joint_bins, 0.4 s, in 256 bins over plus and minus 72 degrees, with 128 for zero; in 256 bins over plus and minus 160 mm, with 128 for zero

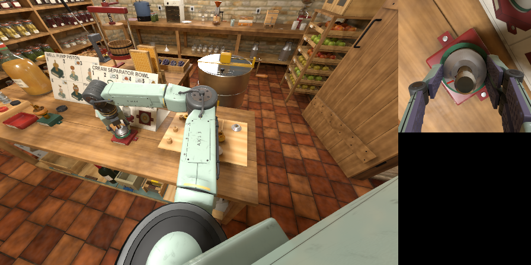R joints 34 99 -89 97 -94 77 46, 808 164 74, 30 10 -95, 32 -95 0, 56. Torso joints 589. Base. Head -22 48. Camera 229 -30 557, 62 -25 -74, -38 -93 0

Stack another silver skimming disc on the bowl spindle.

128 129 128 128 129 127 128 152 127 128 128 128 128 128
